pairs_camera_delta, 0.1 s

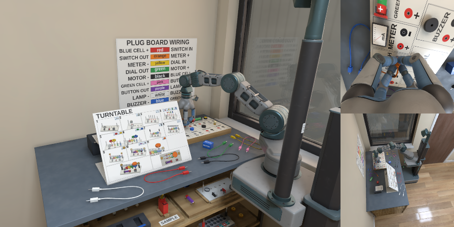R 91 56 1498, -2 94 33, -2 33 -94, 5, tips 0 -11 156, 12 0 157, 0 13 157, -12 0 157. Base. Camera 610, 2 -94 -33

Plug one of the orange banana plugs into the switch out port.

position x=+0 y=+8 z=+4 rotation rx=-0.1 ry=+0.1 rz=-0.1 grip=-5 thumb thumb_x=+0 thumb_y=+30 thumb_z=-22 index index_x=-43 index_y=+0 index_z=-38 middle middle_x=+0 middle_y=-45 middle_z=-40 ring ring_x=+43 ring_y=+0 ring_z=-38 | base forward=+0 left=+0 turn_left=+0.0
